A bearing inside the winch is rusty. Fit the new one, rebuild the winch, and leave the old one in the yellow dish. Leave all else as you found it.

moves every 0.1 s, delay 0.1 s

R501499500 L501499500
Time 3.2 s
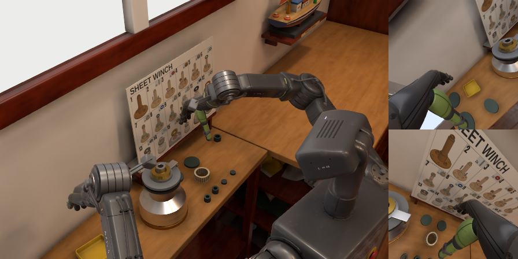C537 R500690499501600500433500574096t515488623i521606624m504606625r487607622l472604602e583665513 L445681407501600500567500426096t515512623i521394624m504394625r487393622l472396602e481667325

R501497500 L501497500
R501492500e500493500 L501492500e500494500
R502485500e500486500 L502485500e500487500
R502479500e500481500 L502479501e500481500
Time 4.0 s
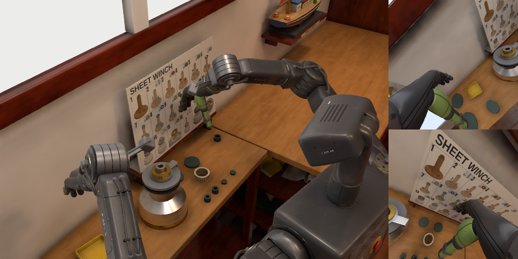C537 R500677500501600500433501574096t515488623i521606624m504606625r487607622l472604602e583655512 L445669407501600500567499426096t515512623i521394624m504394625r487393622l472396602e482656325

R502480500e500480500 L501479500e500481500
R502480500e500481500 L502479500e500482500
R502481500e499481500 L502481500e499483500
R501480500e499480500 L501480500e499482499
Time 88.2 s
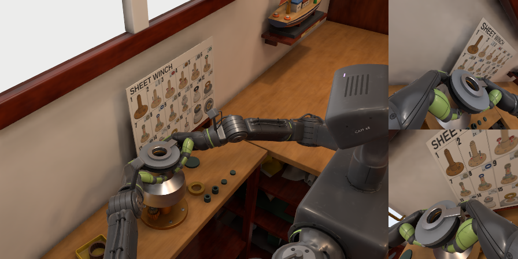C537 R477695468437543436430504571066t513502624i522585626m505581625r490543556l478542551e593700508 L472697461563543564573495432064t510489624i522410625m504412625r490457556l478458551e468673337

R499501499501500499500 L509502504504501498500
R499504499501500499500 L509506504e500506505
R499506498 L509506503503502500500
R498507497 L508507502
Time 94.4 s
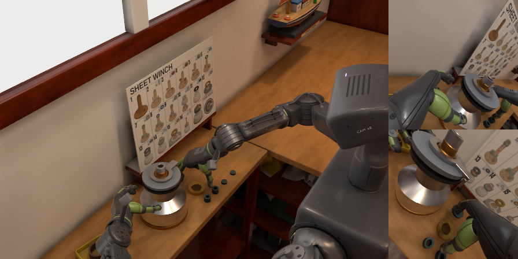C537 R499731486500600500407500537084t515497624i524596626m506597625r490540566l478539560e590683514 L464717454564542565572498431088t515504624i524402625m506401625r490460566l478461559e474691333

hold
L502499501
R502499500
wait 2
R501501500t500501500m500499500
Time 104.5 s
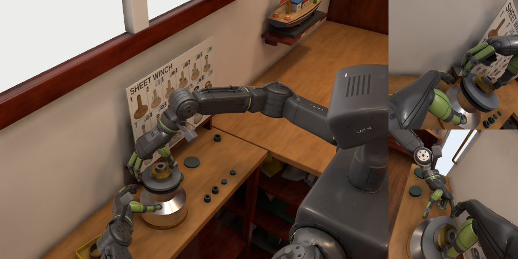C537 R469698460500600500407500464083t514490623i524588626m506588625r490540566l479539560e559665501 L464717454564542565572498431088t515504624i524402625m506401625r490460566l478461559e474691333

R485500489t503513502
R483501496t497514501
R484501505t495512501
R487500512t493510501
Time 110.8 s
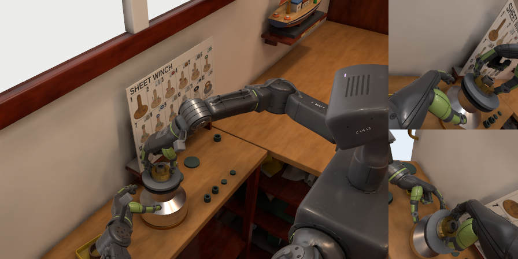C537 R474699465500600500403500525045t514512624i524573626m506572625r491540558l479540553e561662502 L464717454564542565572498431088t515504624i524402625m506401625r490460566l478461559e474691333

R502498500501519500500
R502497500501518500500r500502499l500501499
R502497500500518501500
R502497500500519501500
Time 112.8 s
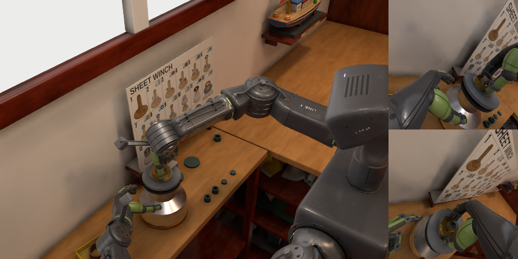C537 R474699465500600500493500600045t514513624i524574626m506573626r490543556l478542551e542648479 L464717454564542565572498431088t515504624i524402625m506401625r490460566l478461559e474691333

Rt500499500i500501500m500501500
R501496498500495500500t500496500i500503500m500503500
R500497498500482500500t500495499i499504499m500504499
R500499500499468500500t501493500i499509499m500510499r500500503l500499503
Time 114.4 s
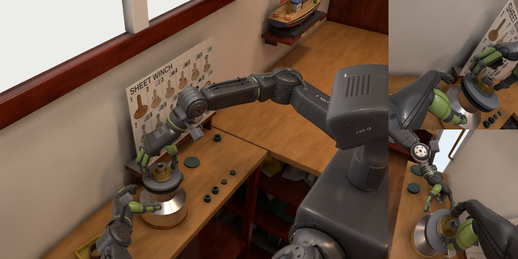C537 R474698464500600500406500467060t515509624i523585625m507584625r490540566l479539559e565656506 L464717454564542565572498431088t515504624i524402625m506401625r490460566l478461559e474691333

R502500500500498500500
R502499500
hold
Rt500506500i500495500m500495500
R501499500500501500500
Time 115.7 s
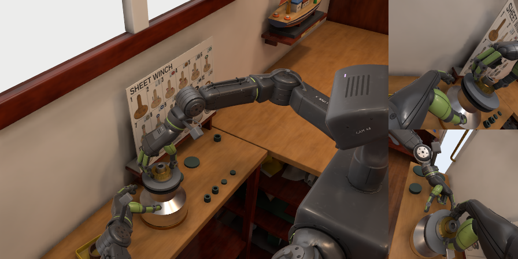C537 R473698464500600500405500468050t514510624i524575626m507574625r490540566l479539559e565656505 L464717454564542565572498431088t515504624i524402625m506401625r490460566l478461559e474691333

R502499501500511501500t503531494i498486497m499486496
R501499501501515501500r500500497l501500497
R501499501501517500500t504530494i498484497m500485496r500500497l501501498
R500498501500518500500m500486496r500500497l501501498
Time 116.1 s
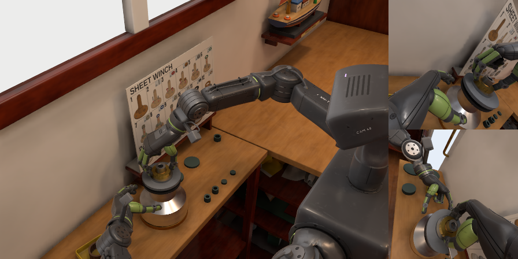C537 R474699464500600500402500482046t514513624i524575625m506574625r490540563l479539556e565653505 L464717454564542565572498431088t515504624i524402625m506401625r490460566l478461559e474691333

R501498501500519501500r500500497l500500498
R501498501500519501500
R501498500500519501500r500501497l500500498
R501498500501519501500
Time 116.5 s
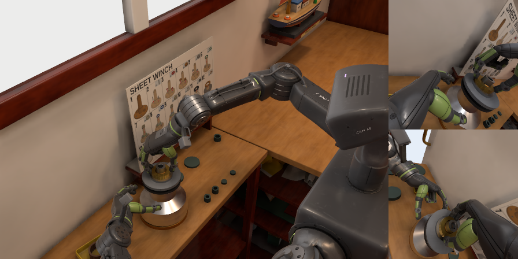C537 R474699465501600500401501511046t514513624i524574625m506573625r490540560l479540554e563651503 L464717454564542565572498431088t515504624i524402625m506401625r490460566l478461559e474691333

R501498500501519501500e493491492
R501498500500519501500t504531493r499501498l500501499
R501498500500519501500
R501498500500518501500
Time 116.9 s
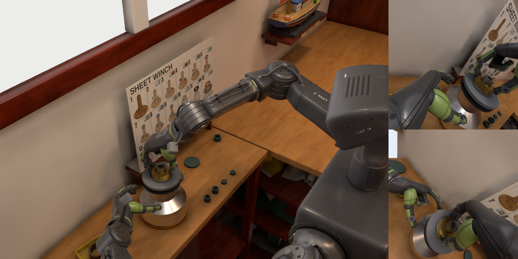C537 R474699465501600500408501539046t514513624i524574625m506573625r490541557l479540552e560648500 L464717454564542565572498431088t515504624i524402625m506401625r490460566l478461559e474691333

R501497500501518501500r500502499l500501499
R501497500501519501500
R501497500500519501500
R501497500500519501500
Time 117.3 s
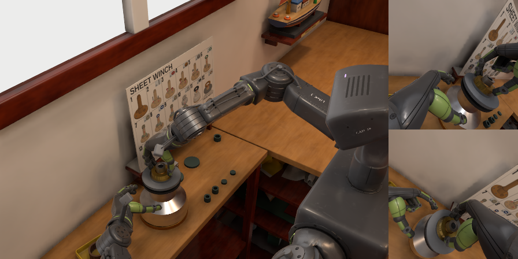C537 R474699465501600500422501563045t512513624i524574626m506573625r490543556l478542551e555647495 L464717454564542565572498431088t515504624i524402625m506401625r490460566l478461559e474691333

R501497500501519501500e489496486
R501497499501519501500t508530494m500486495
R501497499500518501500
R501498499500513501500
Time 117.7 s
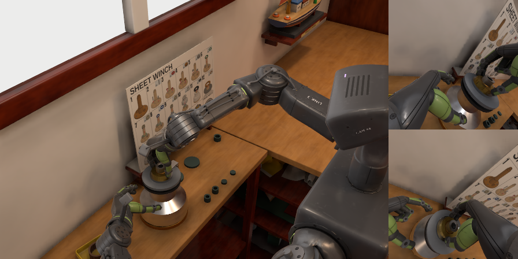C537 R474699465501600500443500582045t511514624i524574626m506573625r490543556l478542551e551646490 L464717454564542565572498431088t515504624i524402625m506401625r490460566l478461559e474691333

R501499499500509500500t510528494m500488496
R501501499500507500500t505525494i499489498m500485496
R501501499500506500500t505526493i499488497m499485495
R502502499500506499500
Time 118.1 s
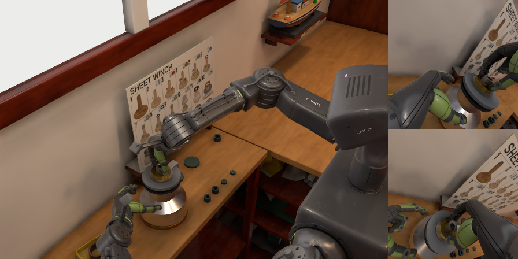C537 R474698465500600500457500590035t511520624i524568625m507572625r490543556l478542551e548646487 L464717454564542565572498431088t515504624i524402625m506401625r490460566l478461559e474691334

R502502499500506499500
R502502499499506500500
R502502499499507500500
R502502499499507499500
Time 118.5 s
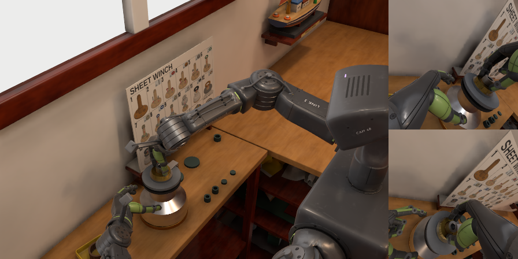C537 R474698465499600501465499594034t509520624i524567625m506571625r490543556l478542551e547646485 L464717454564542565572498431088t515504624i524402625m506401625r490460566l478461559e474691334

R501499500500500500500
hold
hold
hold
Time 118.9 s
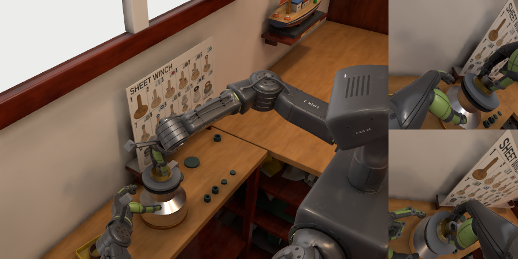C537 R474698465499600501468499595034t510520624i524567625m506571625r490543556l478542551e546646484 L464717454564542565572498431088t515504624i524402625m506401625r490460566l478461559e474691334

hold
R501499500500501500500
R502501499499508500500
R502502498499514500500
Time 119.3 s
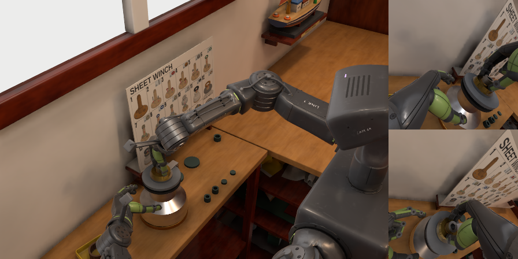C537 R474698465499600501470499595034t509520624i524567625m506571625r490543556l478542551e546646484 L464717454564542565572498431088t515504624i524402625m506401625r490460566l478461559e474691334

R502503498499510500500
R502503498499504499500
hold
hold
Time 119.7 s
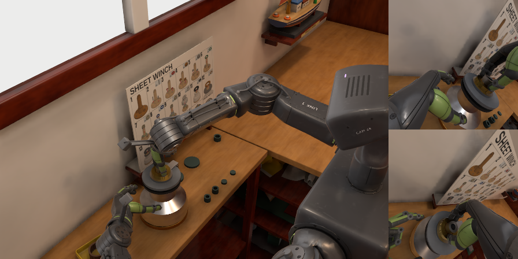C537 R474698465499600501481499598034t508521623i524567625m506571625r490543556l478542551e544647481 L464717454564542565572498431088t515504624i524402625m506401625r490460566l478461559e474691334

R503502498499501500500
R503501498499502500500t508518497i498496499m500491497r500499502l500499501
R502501499499502499500t508502500i499507500m500503499r500499504l501498505
R502501499499503499500t507491501i500515501m500511500r500498508l501498507
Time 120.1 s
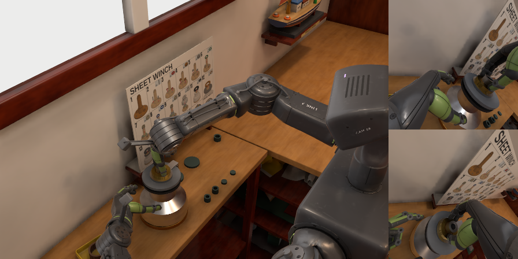C537 R474698465499600501483499598034t508521623i524568625m506572625r490543557l478541551e544647481 L464717454564542565572498431088t515504624i524402625m506401625r490460566l478461559e474691333

R502502499t508488501i500516500m500512500r500499505l501498506
R502503500499502500500t506487501i500512500l500499504
R502504500499502500500t505488501i499504500m500503500r500500502
R502503500500502500500t501496500
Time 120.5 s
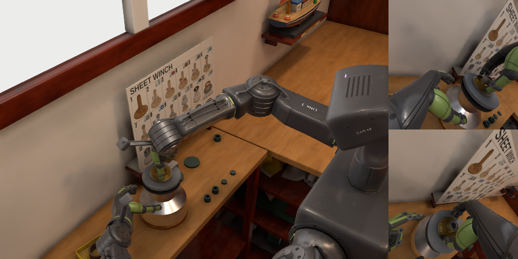C537 R474699465499600500486500599059t516510624i524584625m506584625r490541563l479539559e543648480 L464717454564542565572498431088t515504624i524402625m506401625r490460566l478461559e474691334

R503502500500502500500t499501500i500499500r500500502
R503502500500502500500t498503500
Rr500499501
Rr500499501
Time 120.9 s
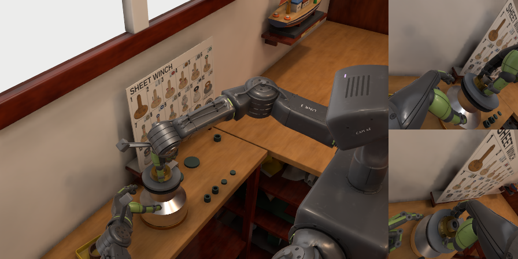C537 R474700465500600500489500599059t516509625i524584625m506584625r490541565l478539559e543649480 L464717454564542565572498431088t515504624i524402625m506401625r490460566l478461559e474691333

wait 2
Rt500504500i500495500m500495500
hold
Rt500504500i500495500m500495500
Rt500499500i500495500m500495500
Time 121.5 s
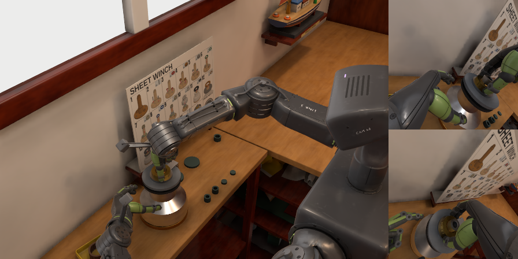C537 R474700465500600500489500599052t515512625i524579625m506580625r490540566l478539559e543649480 L464717454564542565572498431088t515504624i524402625m506401625r490460566l478461559e474691334

R501499501i500495500m500495500
Ri500499500m500499500
Rt500511499i499496500m500497499r500500499
Rt501523497i499492499m500492498r500500497l501501498
Rt502531493i499487497m500488496
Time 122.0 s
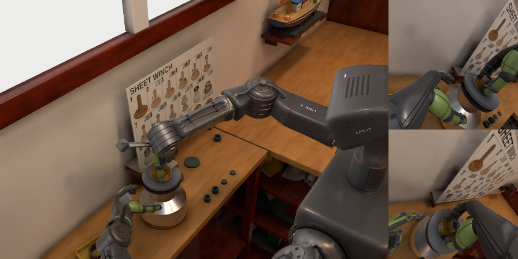C537 R474700465500600500489500599049t515512625i524576625m506576625r490540566l478539559e543649480 L464717454564542565572498431088t515504624i524402625m506401625r490460566l478461559e474691334

R502499500500498500500t502528494i499486497m500487496r500500497l501501497
R502499501500492500500t502530493i499484497m500485496r500500497
R501498501500485500500r500500497l500500498
R500498501500479500500t500530493r500500497l500500498
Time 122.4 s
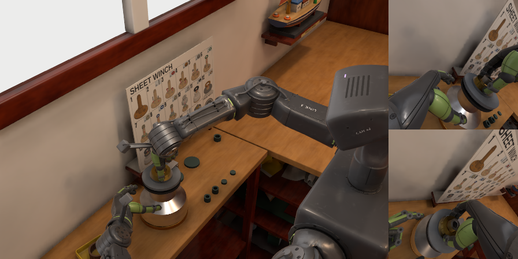C537 R474700465500600500484500599045t517515625i524575625m506575625r490540562l479540556e544649481 L464717454564542565572498431088t515504624i524402625m506401625r490460566l478461559e474691334

R499498501500474500500t497530492r500500497l500500498e513495518
R499498500500467500500
R499499500500462500500r500501498l500501498
R500499501499460500500e523502527
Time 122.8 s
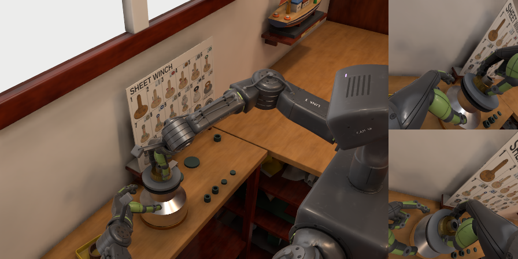C537 R474700465500600500448500585045t517514624i524574625m506574625r490540559l479540554e549647489 L464717454564542565572498431088t515504624i524402625m506401625r490460566l478461559e474691334

R500499501499459500500
R500499501499458500500i498487497r499501499l500501498
R500499501499458499500
R501499501499459499500e516510515
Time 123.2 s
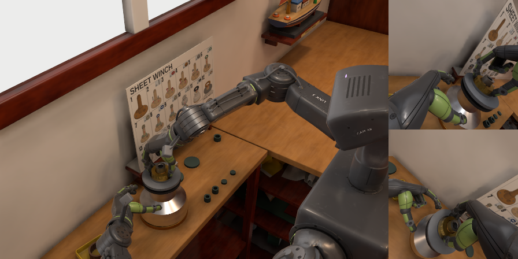C537 R474700464500600500408500539045t515513624i524573625m507574625r490541557l478541552e560650500 L464717454564542565572498431088t515504624i524402625m506401625r490460566l478461559e474691334

R501499501499459500500t501532493m499488497r500501499
R501499501499458500500
R501499501499461499500
R501499501499476500500
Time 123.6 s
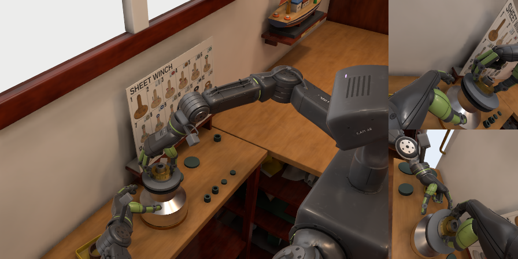C537 R474699464500600500403500478046t516513624i524574625m506574625r490542556l478542551e565655505 L464717454564542565572498431088t515504624i524402625m506401625r490460566l478461559e474691333

R501499501500491500500
hold
hold
R500498501500501499500t499524496i499489498m500491498
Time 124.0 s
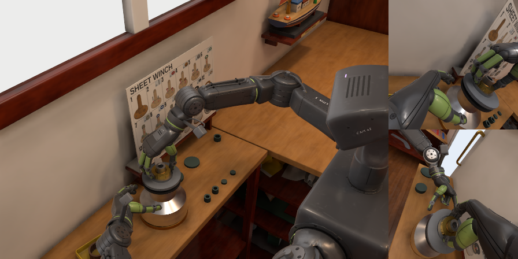C537 R474699464499600500410500457046t517514624i524574625m506574625r490542556l478542550e565658505 L464717454564542565572498431088t515504624i524402625m506401625r490460566l478461559e474691333

Rt499508499i500496499m500497499
R501498502500502500500t500499500i500501500m500501500
R501498502500505500500t500497500i500504500m500503500
R501498502500519500500t500496500i500506500m500505500
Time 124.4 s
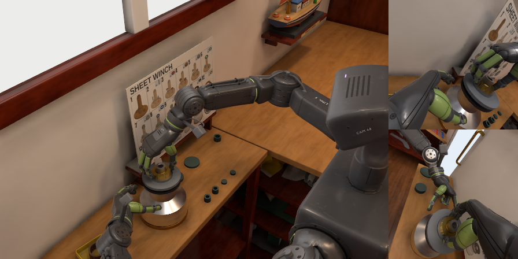C537 R474699464500600500409500459048t517512625i524575625m506575625r490542556l478542550e565658505 L464717454564542565572498431088t515504624i524402625m506401625r490460566l478461559e474691333

R501498501501534500500t499495500i499509500m500508500r500500503l500498504
R501499500501541500500t499499500i499506500r500499504l500499503
R501498500500544501500t499501500r500498507l501498505
R501498500500547501500r500500504
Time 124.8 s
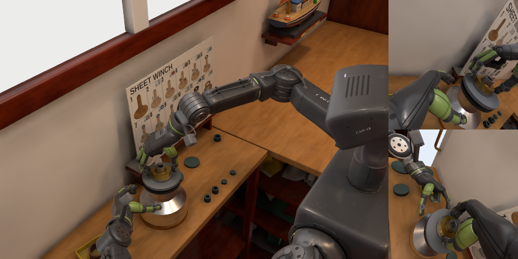C537 R474699465501600500400501500061t516507625i524583625m506583625r490542559l478540553e564652504 L464717454564542565572498431088t515504624i524402625m506401625r490460566l478461559e474691333

R502499500500549501500t499502500r500500503l500500502
R502499500500551501500i500499500r500500502l500500502
R502499500500551500500r500500502e469494465
R503499500501550500500r500500502
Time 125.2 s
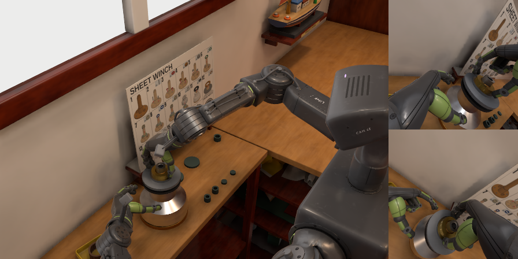C537 R474699465499600499426500567059t515509625i523584625m506584625r490541563l478540557e555649495 L464717454564542565572498431088t515504624i524402625m506401625r490460566l478461559e474691333

R503499500501549500500l500500502
R503501499500538500500r500499501
R503500499500518499500r500499501
Rl501500501
